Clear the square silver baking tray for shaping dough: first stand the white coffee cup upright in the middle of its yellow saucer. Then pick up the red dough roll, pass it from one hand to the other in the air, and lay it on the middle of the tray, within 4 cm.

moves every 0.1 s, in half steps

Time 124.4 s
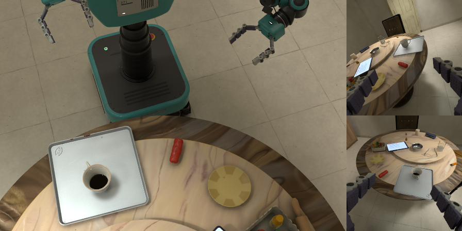C563 R431771457540553425409517463116e435696596 L567809471424527441444517581116e562721550

R498498502 L498496502
R498502502 L498500502
R498512502e497514496 L498512500e500516498
R496528501e497530496 L498528500e500534498
R496546501e497546496 L498546500e502550498
R496558501e496548490 L498558502e504560497
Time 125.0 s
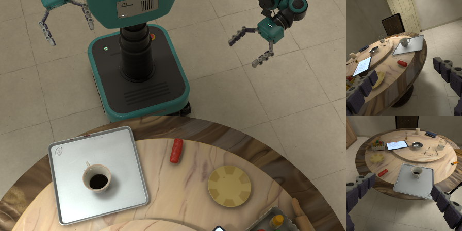C563 R431776457540553425409517463116e435700595 L567813471424527441444517581116e562726549

R498560502e496548489 L496558503e505560495
R498556502e497548492 L498554502e504556497
R498550502e497548496 L498548500e502552498
R498546502e497548496 L498546500e500550498
R498544502e498548498 L498544500e500550498
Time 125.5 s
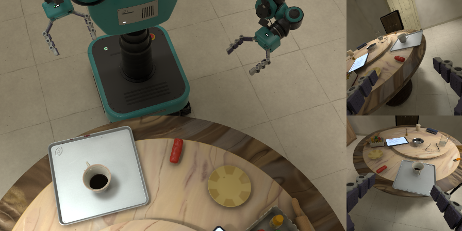C563 R431788457540553425409517463116e435711594 L567826471424527441444517581116e563737549

R498544500e500550500 L498544502e498548500
R496546501e500550498 L498544502e500550500
R496548501e499550496 L498546502e500552500
R496544503e500554502 L498542500e498550500
R498532502e502552510 L498532500e494540503
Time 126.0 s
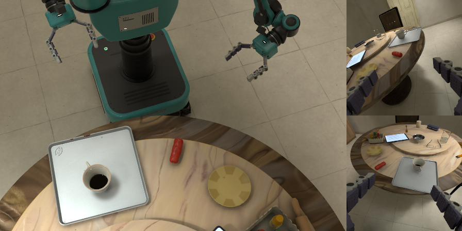C563 R431799457540553425409517463116e435722594 L567836471424527441444517581116e562748549

Re501534508
hold
hold
hold
hold
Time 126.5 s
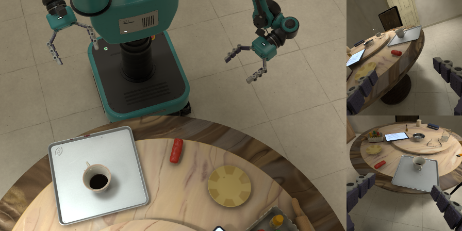C563 R431801457540553425409517463116e435726596 L567838471424527441444517581116e562751550

hold
R499512484
R502530461500498502500
R503550433499498506500
R503566412499496508500
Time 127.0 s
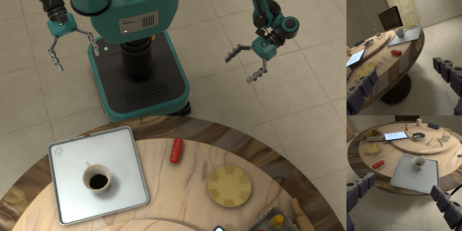C563 R431805451540553425409516462116e431722586 L567838471424527441444517581116e562751550

R506574402500496510500
R507580397502496510500
R507580397502496510500
R507580397502496510500
R507578397502496510500
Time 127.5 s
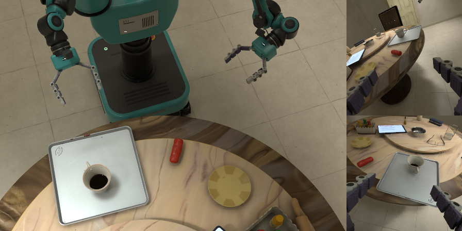C563 R433823429539555426409510459116e421720547 L567838471424527441444517581116e562751550

R507578397502496510500
R507580397502496510500
R507580397500496510500
R507576399499496508500
R506570406499496508500
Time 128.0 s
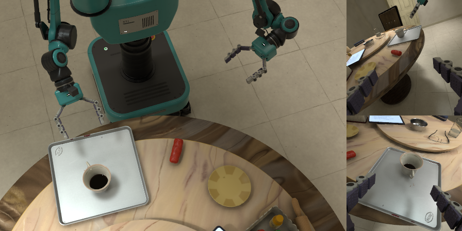C563 R435840406537558428410503456116e418731516 L567838471424527441444517581116e562751550

R503556424501498508500
R503542445
R501522471501500504500
hold
hold
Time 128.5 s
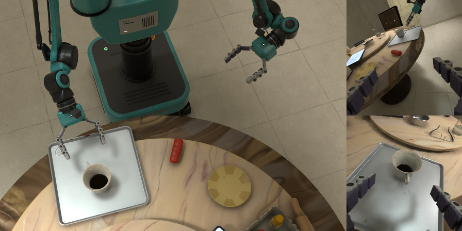C563 R436849394536560428411500455116e418740505 L567838471424527441444517581116e562751550

hold
hold
R500496500
R498494502
hold
R498494502
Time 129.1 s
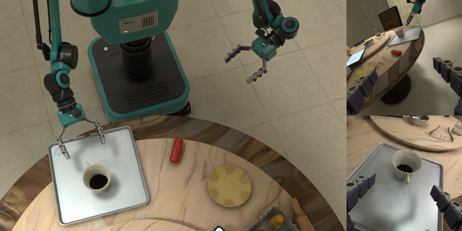C563 R436849394536560428411500455116e419739505 L567838471424527441444517581116e562751550

hold
hold
hold
R506508487
R513522471
R524540449
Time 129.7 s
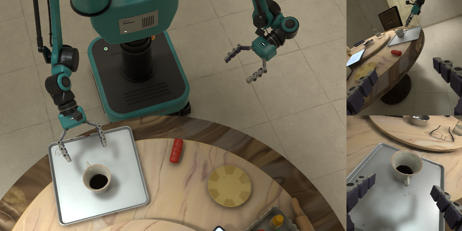C563 R437851391536560428411500455116e419741503 L567838471424527441444517581116e562751550

R530550438
R533554434
R534552435
R527546445
R523538454
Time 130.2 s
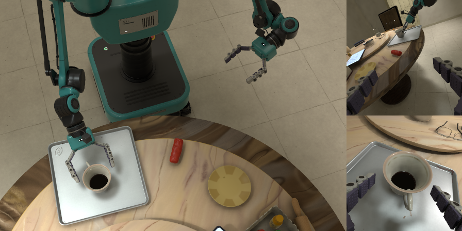C563 R444863377536560428411500455116e422753491 L567838471424527441444517581116e562751550

R518528464
R515522471
R509512482
hold
R500498500
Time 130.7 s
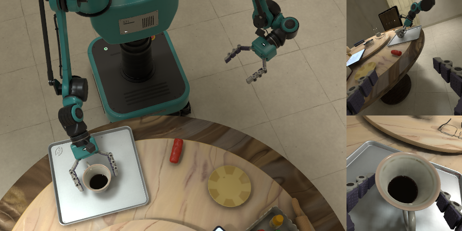C563 R446867372536560428411500455116e423760487 L567838471424527441444517581116e562751550

R500496502500500500460
R500498502500500500460
R498498500500500500460
hold
R498496502500500500460
R500496502500500500483
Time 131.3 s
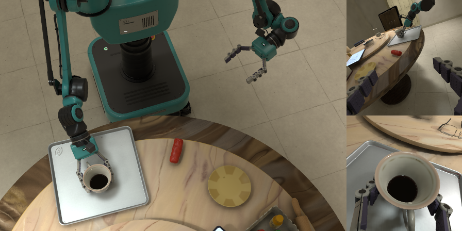C563 R446867372536560428411500455076e423760487 L567838471424527441444517581116e562751550

hold
hold
hold
hold
R498476502
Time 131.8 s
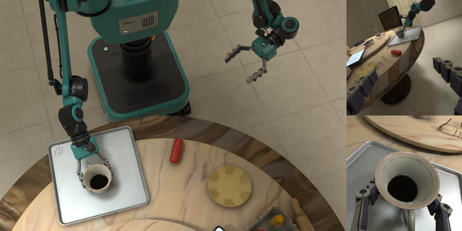C563 R446867372536560428411500455075e423760487 L567838471424527441444517581116e562751550

R500454502
R511424502500498500500
R529408501498496498500
R563416502498494498500
R596436502498492498500
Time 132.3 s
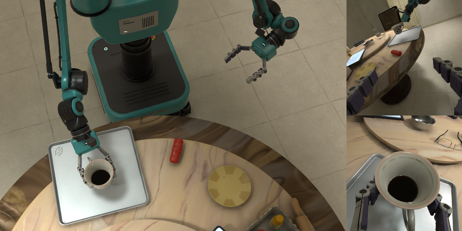C563 R451854372537560429411500454075e425751493 L566838471424527441444517581116e562751550

R622464502498490498500
R632482502498488500500
R636492501498488500500
R636494501500488498500
R636494501500488498500
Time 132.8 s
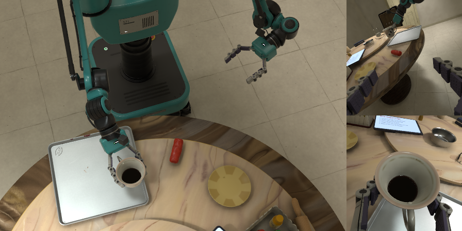C563 R479850372543560432415500447075e436751495 L567839471424527441444517581116e562751550

R636494503500486498500
R636494503498486498500
R634494504498488498500
R634494502498488498500
R634494502500488500500
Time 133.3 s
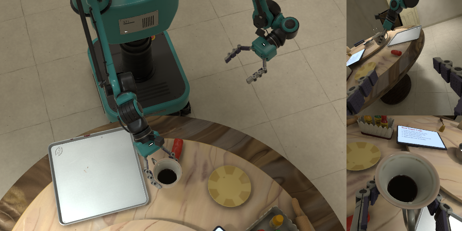C563 R508849372549559436421500439075e448756494 L567839471424527441444517581116e562751550

R634494502500488500500
R634494504500488498500
R634494504498488498500
R634496504498486498500
R632498502498486498500
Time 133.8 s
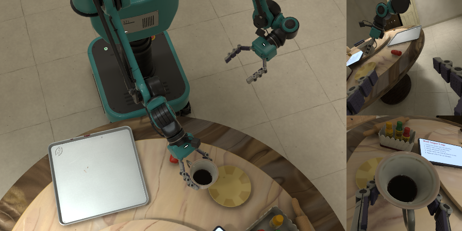C563 R538849371555559441427500432075e460766492 L567839471424527441444517581116e562751550

R628502503500488498500
R606522502500490498500
R580540503
R543550501498496498500
R518544501
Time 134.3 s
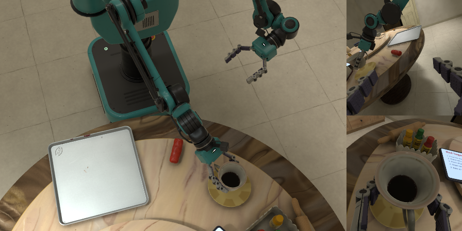C563 R561856372559559444431500427075e469781490 L567839471424527441444517581116e561751550

R502526502
L496496503
hold
R496496501
hold
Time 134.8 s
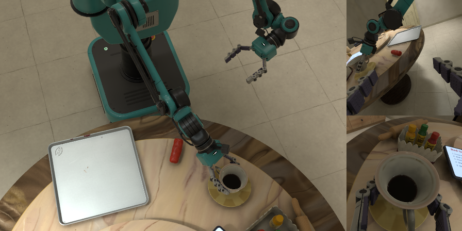C563 R561859372559558445432500427075e470784490 L567839471424527441444517581116e562751550

hold
hold
hold
R496494501
hold
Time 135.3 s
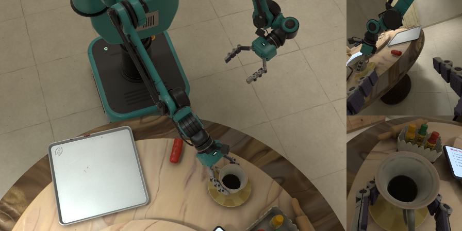C563 R561860371559558444432500427075e470784490 L567839471424527441444517581116e562751550

hold
R494508503
R494522503
R494528503
R496524503
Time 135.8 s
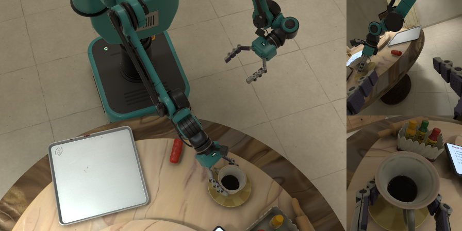C563 R561863371559558444432500427075e470786489 L567839471424527441444517581116e562751550

R496518503
R496514503
hold
R498502502500500500540
R498498502500500500540
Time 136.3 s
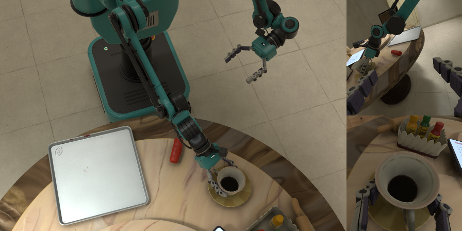C563 R560866372559558444432500427075e470788489 L567838471424527441444517581116e562751550

R498498500500500500540
R498498500500500500540
hold
hold
hold
